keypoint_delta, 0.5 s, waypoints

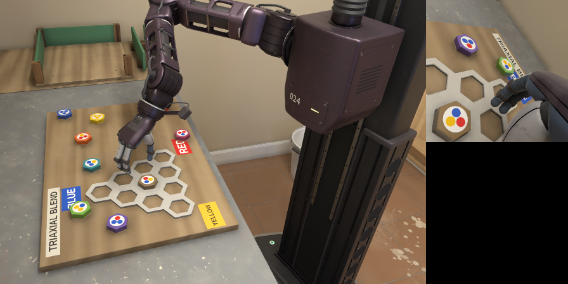R -150 565 710, 0 100 0, -71 0 -71, 54, tips 12 6 105, 20 72 105, 6 72 105, -8 34 52, -18 33 46. Base. Camera 632, 3 57 82, 100 -5 0

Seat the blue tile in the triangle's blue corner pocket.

R363495638512500494489500508t500500500i500501500m500501500r500500504l501499504 B500500500
